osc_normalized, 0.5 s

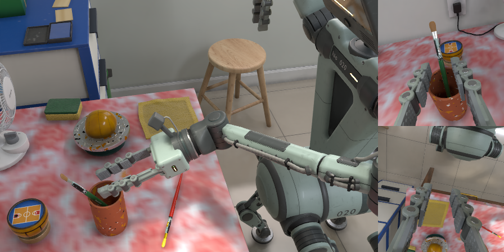R 306 -131 286, 0 0 -100, 0 100 0, 32. L 719 201 145, 94 6 -33, 7 -100 0, 35. Camera 652 729 751, -14 -73 -67, -98 19 -1

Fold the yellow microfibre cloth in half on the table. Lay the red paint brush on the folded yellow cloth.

[0.073, 0.017, -0.039, 0.000, 0.000, 0.000, 0.44, -0.316, -0.025, 0.055, -0.291, 0.559, 0.375, 0.40]
